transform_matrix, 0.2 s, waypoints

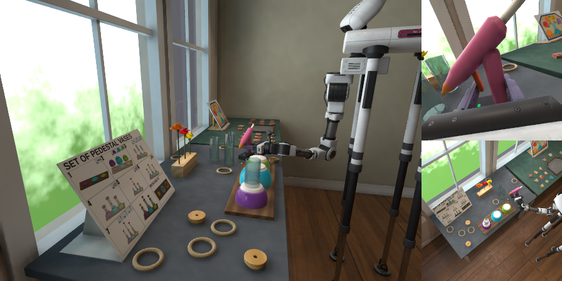R 684 205 853, 98 -19 -7, -19 -98 0, 52. Base. Camera 259 1554 1255, 43 -87 -26, -90 -44 0
matrix: 0.065 -0.192 0.979 0.684 -0.014 -0.981 -0.191 0.205 0.998 -0.001 -0.067 0.853; gripper: 0.052
base: 0.000 0.000 0.000

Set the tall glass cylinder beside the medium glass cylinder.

matrix: 0.067 -0.191 0.979 0.684 -0.014 -0.982 -0.191 0.205 0.998 -0.001 -0.068 0.851; gripper: 0.069
